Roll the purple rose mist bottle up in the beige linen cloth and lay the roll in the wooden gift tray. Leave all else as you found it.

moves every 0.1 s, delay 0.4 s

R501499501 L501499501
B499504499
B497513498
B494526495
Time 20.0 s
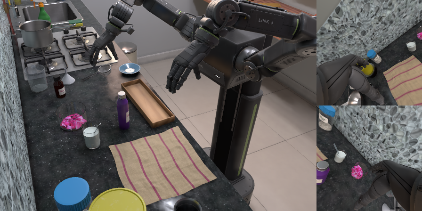C537 R449645511500600500415500447081t513490603i518589604m503590605r489590602l476588586e478603599 L520612419500600500585500553081t513510603i518411604m503410605r489410602l476412586e611589442

B490539493
B488550491
B486558490
B486562488
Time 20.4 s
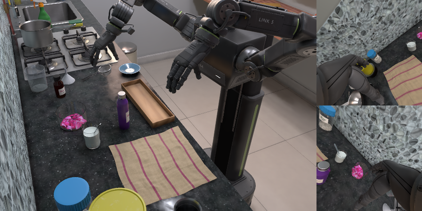C537 R451646509501600500415500447081t513490603i518589604m503590605r489590602l476588586e482603596 L521612418501600500585500553081t513510603i518411604m503410605r489410602l476412586e614589438

B485563488
B486560489
B487555490
R500500502 B489547491
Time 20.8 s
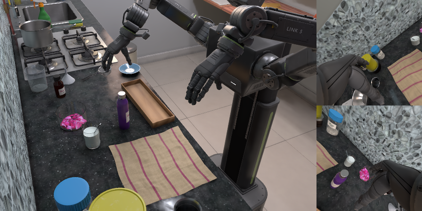C537 R468645495500600500414500450081t513490603i518589604m503590605r489590602l476588586e500603583 L535612402500600500586500551081t513510603i518411604m503410605r489410602l476412586e628589421

B491536493
B494523496
B497510498
hold
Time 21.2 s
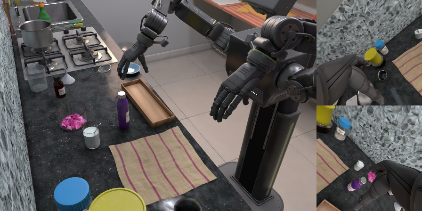C537 R483645482500600500412500452081t513490603i518589604m503590605r489590602l476588586e518603569 L548612386500600500588500548081t513510603i518411604m503410605r489410602l476412586e640589403

hold
hold
hold
hold
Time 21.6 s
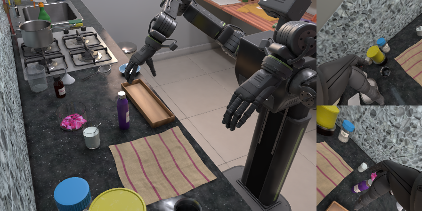C537 R487645480500600500412500453081t513490603i518589604m503590605r489590602l476588586e523603566 L550612383500600500588500547081t513510603i518411604m503410605r489410602l476412586e643589399

hold
hold
hold
L501500501
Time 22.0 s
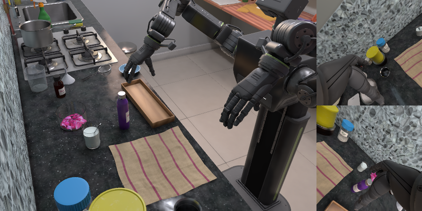C537 R487645479500600500412500453081t513490603i518589604m503590605r489590602l476588586e523603566 L551612383500600500588500547081t513510603i518411604m503410605r489410602l476412586e644589399

L504501496500499501500
L508504489500497502500
L513509481500494504500e515507496
L519515473500491506500e522511495
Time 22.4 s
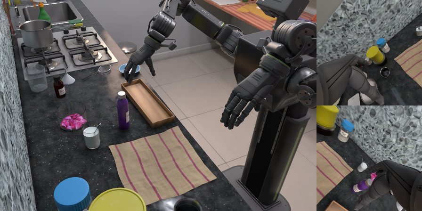C537 R487645479500600500412500453081t513490603i518589604m503590605r489590602l476588586e523603565 L550612383500600500588500547081t513510603i518411604m503410605r489410602l476412586e644589399

L524523467500490508500e529517493
L527532465501489510500e534524490
L528541466503490512500e537532488
L525550471506491514500e538539487
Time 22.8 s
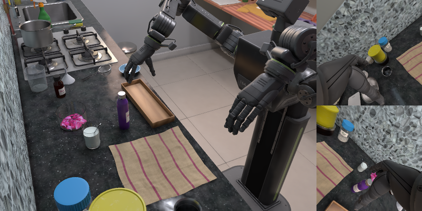C537 R487645479500600500412500453081t513490603i518589604m503590605r489590602l476588586e523603566 L554615378496600500585503552081t513510603i518411604m503410605r489410602l476412586e648591397

L522556478509492516500e537548486
L517557486513492517500e533555485
L512554491518491517500e527561485
L503549497522491517500e516565484
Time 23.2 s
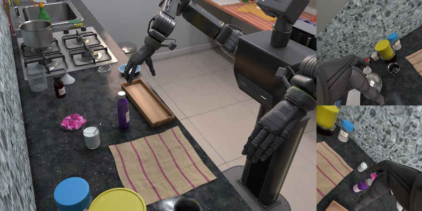C537 R487645479500600500412500453081t513490603i518589604m503590605r489590602l476588586e523603565 L563630365481598503576513563081t513510603i518411604m503410605r489410602l476412586e661601394

L490546505525493516500e503566483
L474542518525497515500e489563481
L458537533524502513500e474560480
L445530549522506511500e460557479
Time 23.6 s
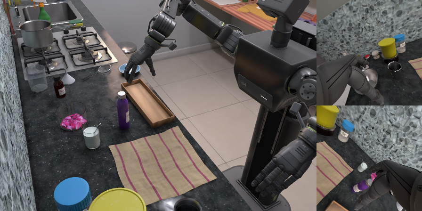C537 R487645479500600500412500453081t513490603i518589604m503590605r489590602l476588586e523603565 L566645362462591517568514572081t513510603i518411604m503410605r489410602l476412586e671621389

L437520563519510509500e447548480
L433511575515514506500e439527482
L434502583510516504500e434510485
L440495585505517502500e432495489
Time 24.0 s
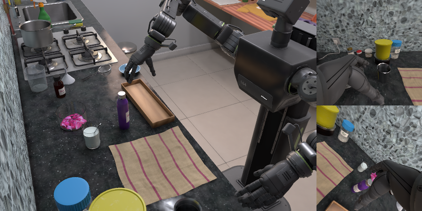C537 R487645479500600500412500453081t513490603i518589604m503590605r489590602l476588586e523603565 L554658371449576541566504575081t513510603i518411604m503410605r489410602l476412586e665641383

L449492581501515499500e435485493
L459491571497513497500e438476498
Re500498499 L467491559494509495500e445468502
L474491547491507495500e453463506
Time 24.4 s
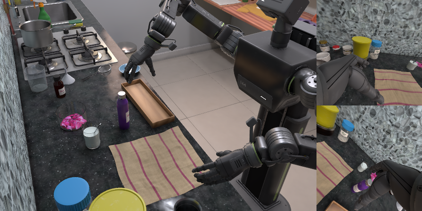C537 R487645479500600500412500453081t513490603i518589604m503590605r489590602l476588586e523603565 L532661397453565560578498563081t513510603i518411604m503410605r489410602l476412586e644648377

L479492537490504495500e461463508
L484492528489503495500e468462510
L488493521490501496500e474465511
L491495515490500497500e480468511
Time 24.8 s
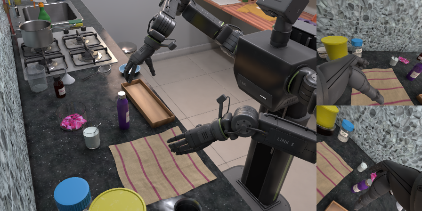C537 R487645479500600500412500453081t513490603i518589604m503590605r489590602l476588586e523602566 L519658418465570562585497553081t513510603i518411604m503410605r489410602l476412586e625639377

L494496510492500498500e486476509
L496497506494500499500e490483507
hold
hold
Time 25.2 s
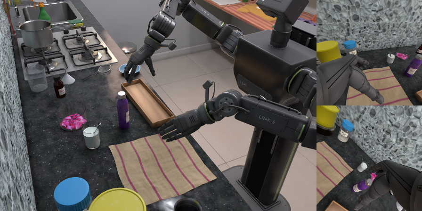C537 R487645480500600500412500453081t513490603i518589604m503590605r489590602l476588586e523602566 L514656427470579553586499551081t513510603i518411604m503410605r489410602l476412586e616627381

hold
hold
hold
L502499501
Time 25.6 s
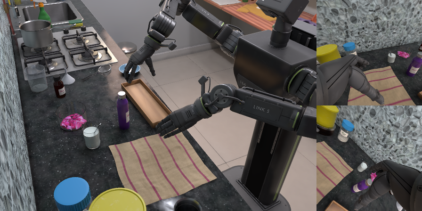C537 R487645479500600500412500453081t513490603i518589604m503590605r489590602l476588586e523602566 L513656427471582550586500551081t513510603i518411604m503410605r489410602l476412586e614623382

L502498501
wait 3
R500499508t500502501i500498501m500498500r500498500l500499501 L498503505502499501500t500498501i500502501m500502500r500502500l500501501
R499499517500501500500t500505501i500495501m500495500r500495500l500497502 L493507511505498503500t500495501i500505501m500505500r500505500l500503502
R497499531500503500500t500504501 L486513520509497507500t500496501r500505500
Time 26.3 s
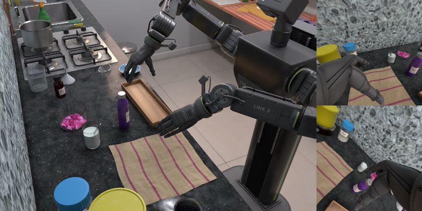C537 R487645479500600500412500453081t513490603i518589604m503590605r489590602l476588586e523602566 L513656427471582550586500551081t513510603i518411604m503410605r489410602l476412586e614623382

R496499542500504500500t500505500i500495500m500495500r500495500l500497502 L481517526513496509500t500495500i500505500m500505500r500505500l500503502
R494499551500504500500t500504500i500496500m500495500r500495500l500497502 L477521531515496511500t500497500i500503500m500501500r500505500l500504502
R494500556500504500500t500510502i500496501m500498500l500497502 L475523534517495512500t500489502i500505501m500502500
R494500555500504500500t500502500i500499500m500498500r500499500l500499501 L474523535518495513500t500498500i500501500m500502500r500502500l500501500
R495500551500504500500m500499500r500499500l500499500e514519537 L474524535518495513500t500493501i500503500l500501500
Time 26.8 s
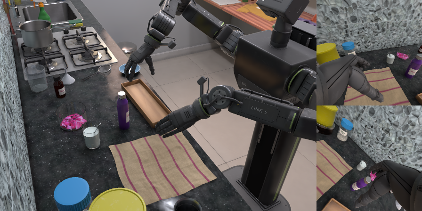C537 R486645485500600500411500454078t513494604i518584605m503585605r490585602l476585587e524605573 L510658431466577554585500553078t513506604i518416605m503415605r490415602l476415587e610626383

R496500540 L474524534518495514500t500486500i500507500m500504500
R497499529501502500500 L473525534518495513500t500503499i500499500m500502500e473561519
R499499516 L472526535518495513500m500501500e474566526
L471528536516495512500e474566533
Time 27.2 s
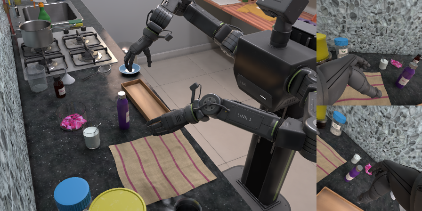C537 R484645503500600499409500459068t513500605i518580606m503582605r490581602l476582589e528612587 L501665443454560565582501557068t513499605i518420606m503417605r490419602l476418589e601639385

L472531536513496510500e476561537
L474531533509497507500
R502499500 L479526527505498504500
L485520519
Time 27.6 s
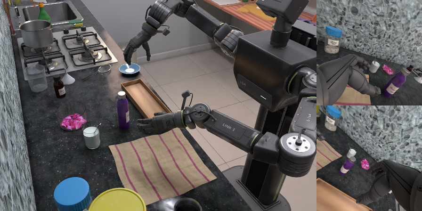C537 R482645513500600500408500461070t513498604i518581605m503581605r490581602l477579590e531615593 L491673455443539573579500562067t513499605i518420606m503420605r490419602l476419589e592660392

L492512511501499501500
L497505505
hold
hold
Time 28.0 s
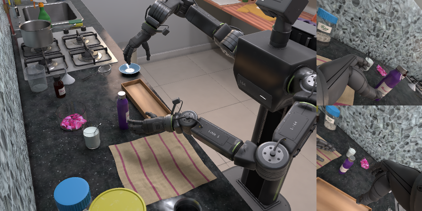C537 R482645513500600500408500461070t513498604i518581605m503581605r490581602l477579590e531615593 L482682465439527574577500564070t513502604i518419606m503420605r490419602l476419589e586673403

hold
hold
hold
R502498499 L502499499
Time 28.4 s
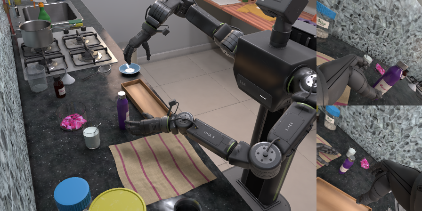C537 R483645513500600500408500461070t513498604i518581605m503581605r490581602l477579590e531615593 L481684467438526574577500564070t513502604i518419606m503420605r490419602l476419589e585675405

R503498499
hold
L501499499
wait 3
L496501507
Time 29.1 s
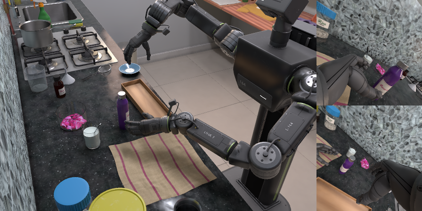C537 R483645513500600500408500461070t513498604i518581605m503581605r490581602l477579590e531615593 L481684467438526574577500564070t513502604i518419606m503420605r490419602l476419589e585675405

L490504514
L482507523
L478509527t500496500i500502500m500503500r500503500l501511503e482514534
L478509528t500490500i500507500m500508500r500508500e482512536
L480508526t500488500i500511500m500512500r500512500e483509534
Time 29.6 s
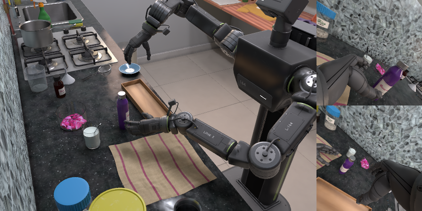C537 R483645513500600500408500461070t513498604i518581605m503581605r490581602l477579590e531615593 L479685469438526574577500564070t513502604i518419606m503420605r490419602l476419589e584676407

L483507522t500494500i500510500m500507500r500510500e485504530
L486506518t500495500i500503500m500505500r500505500e487502525
L491503512t500499500m500501500r500502500
Lt500492500i500502500m500502500r500501500
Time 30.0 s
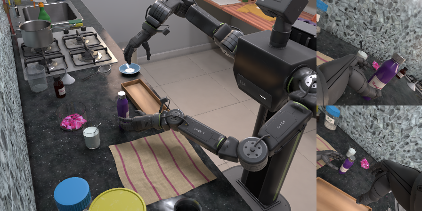C537 R483645513500600500408500461070t513498604i518581605m503581605r490581602l477579590e531615593 L471688479438526574577500564052t513492604i518428606m503429605r490428602l477429592e578679418

Lt500498500i500502500
Lt500496500m500502500r500504500l500504500
Lt500489498i500505499m500504499r500505500l500505500
Lt501479496i500510499m500507499r500505500l500505500
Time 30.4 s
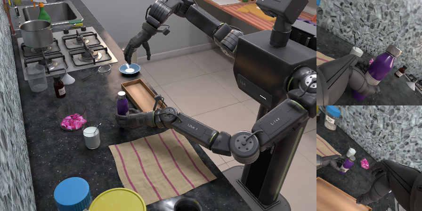C537 R483645513500600500408500461070t513498604i518581605m503581605r490581602l477579590e531615592 L467690483438526574577500564047t513490604i518430606m504431605r490431602l477430592e575680424

Lt502476495i500512499m500508499
Li500512498m500509498r500504499l500502500
Lt501477494m500510498l500503500
hold
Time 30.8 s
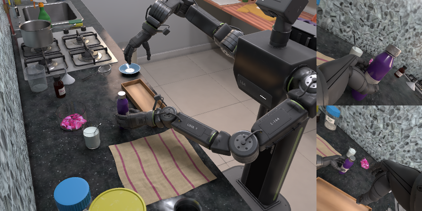C537 R483645513500600500408500461070t513498604i518581605m503581605r490581602l477579590e531615592 L467690483438526574577500564040t513486604i518433605m503433605r490433602l477434592e575680424

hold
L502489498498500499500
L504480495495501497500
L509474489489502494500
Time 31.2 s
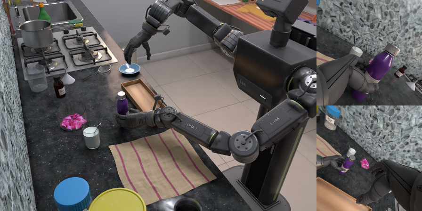C537 R483645513500600500408500461070t513498604i518581605m503581605r490581602l477579590e531615592 L467690483438526574577500564039t514485604i518434605m503433605r489434602l477437592e575680424

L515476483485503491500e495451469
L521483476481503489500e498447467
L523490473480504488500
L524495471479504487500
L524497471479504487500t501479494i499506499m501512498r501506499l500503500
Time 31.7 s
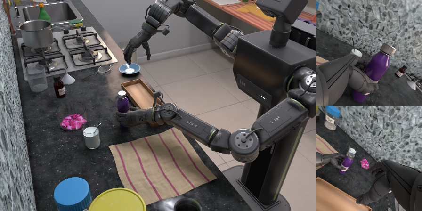C537 R483645513500600500408500461070t513498604i518581605m503581605r490581602l477579590e531615592 L469684480441537572578502563037t512484604i518435605m503434605r489434602l477438592e573670418

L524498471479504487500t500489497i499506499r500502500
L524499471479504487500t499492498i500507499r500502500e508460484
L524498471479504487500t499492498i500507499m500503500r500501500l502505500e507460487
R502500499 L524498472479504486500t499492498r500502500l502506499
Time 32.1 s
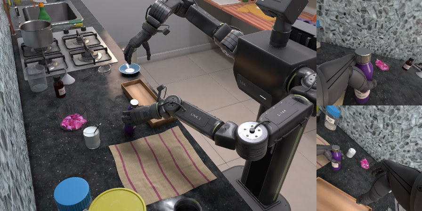C537 R483645513500600500408500461070t513498604i518581605m503581605r490581602l477579590e531615593 L476682472449557564580505560015t514470601i518444603m503442603r489436601l476436592e575655408

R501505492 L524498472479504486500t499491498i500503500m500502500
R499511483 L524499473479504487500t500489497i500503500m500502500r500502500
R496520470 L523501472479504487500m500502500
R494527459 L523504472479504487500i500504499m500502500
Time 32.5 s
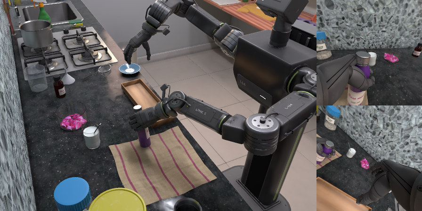C537 R483645513500600500408500461070t513498604i518581605m503581605r490581602l477579590e531614593 L483683462461577550583506555007t513468601i517449603m504448603r490439601l476438592e578643403

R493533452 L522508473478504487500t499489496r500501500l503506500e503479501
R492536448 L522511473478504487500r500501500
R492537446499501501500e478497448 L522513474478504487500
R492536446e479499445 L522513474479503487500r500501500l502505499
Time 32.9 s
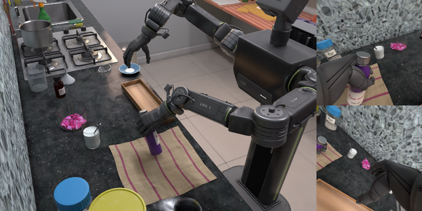C537 R481651505500600500408500461070t513498604i518581605m503581605r490581602l477579590e527612586 L492684452477593529587506549006t513468602i517449604m504450603r490441601l476438591e580634401

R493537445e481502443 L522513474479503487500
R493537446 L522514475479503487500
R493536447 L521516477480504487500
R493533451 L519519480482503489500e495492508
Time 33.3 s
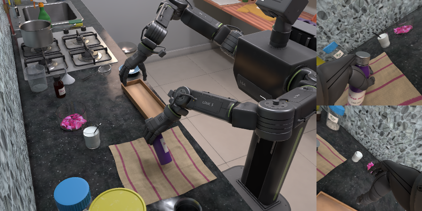C537 R478661490500600501408501461070t513498604i518581605m503581605r490581602l477579590e520611570 L499689443490599509589505545005t513468602i518449603m504451603r490442601l477438592e581629401

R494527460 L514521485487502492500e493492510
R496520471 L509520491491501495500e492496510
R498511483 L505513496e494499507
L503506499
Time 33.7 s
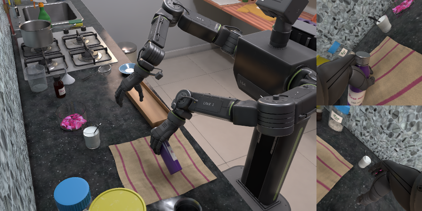C537 R475674472500600500408500462070t513498604i518581605m503581605r490581602l477579590e515614552 L506694434504599487591502540005t513468602i518449603m504451603r490442601l477438591e581627402

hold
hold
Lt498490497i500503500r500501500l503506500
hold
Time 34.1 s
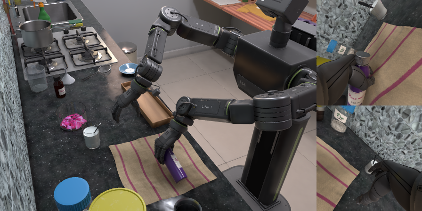C537 R474681463500600500408500462070t513498604i518581605m503581605r490581602l477579590e513617544 L509701431509597477592500539005t513468602i518449603m504451603r490442601l477438591e579626404

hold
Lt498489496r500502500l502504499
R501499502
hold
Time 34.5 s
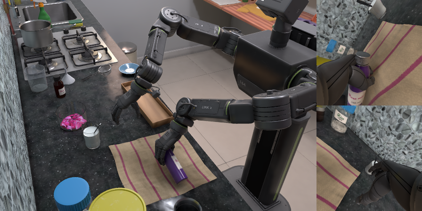C537 R474681462500600500408499462070t513498604i518581605m503581605r490581602l477579590e513617543 L509701431509597477592500539006t513469602i518449604m504451603r490443601l478438592e579626404

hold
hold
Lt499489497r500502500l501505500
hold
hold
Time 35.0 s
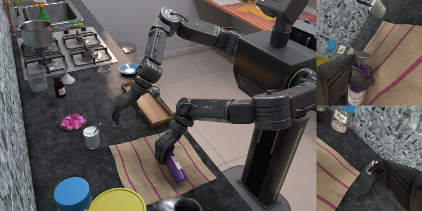C537 R473681463500600500408499462070t513498604i518581605m503581605r490581602l477579590e513617544 L509701431509597477592500539006t513469602i518449604m504451603r490443602l478437591e579626404

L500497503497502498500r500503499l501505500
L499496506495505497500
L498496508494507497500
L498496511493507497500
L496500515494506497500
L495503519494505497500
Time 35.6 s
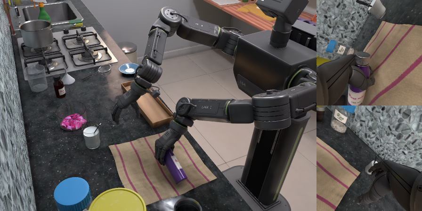C537 R473681463500600500408499462070t513498604i518581605m503581605r490581602l477579590e513617544 L509700431511596474593500536007t513469603i518449604m504451603r489444602l478438592e578625405

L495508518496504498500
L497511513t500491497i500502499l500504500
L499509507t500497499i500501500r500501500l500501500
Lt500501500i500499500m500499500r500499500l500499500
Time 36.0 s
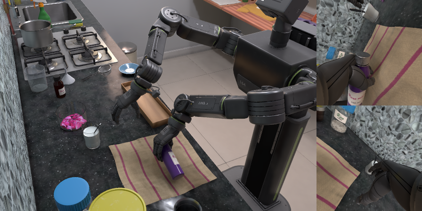C537 R473681463500600500408499462070t513498604i518581605m503581605r490581602l477579590e513617544 L507701435512594467595499530007t513469603i518449604m504451603r489444602l478438592e575625410

L501500501t499501500i500499500m500498500r500498500l500498500
Lt499501500i500498500m500497500r500498500l500498500
Lt499501500i500498500m500497500r500497500l500497500
Lt499506501i500493501m500493501r500495500l500495500
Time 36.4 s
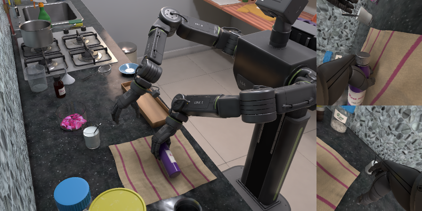C537 R473681463500600500408499462070t513498604i518581605m503581605r490581602l477579590e513617544 L506704438512593465596498528009t513471603i518448604m504451603r489444602l478437592e572627413

Lt500515501i500485501m500486502r500493500l500489500
Lt500524501i499477501m500481502r500486500l500487498
Lt500525499i500484500m500482501r500486500l500491498
Lt500519498i500494500m499487499r500490500l500497499
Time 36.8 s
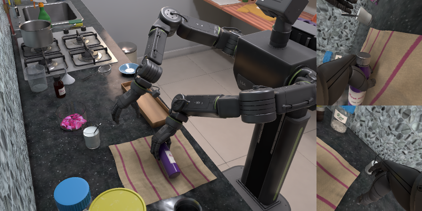C537 R473681463500600500408499462070t513498604i518581605m503581605r490581602l477579590e513617544 L506704439512593465596499528016t513474603i518444604m504447603r489439602l478434592e572627413

Lt500504500m500495500r500498500l499499500
Lt500495501m500501500l499500500
Lt500492501l499502501
hold
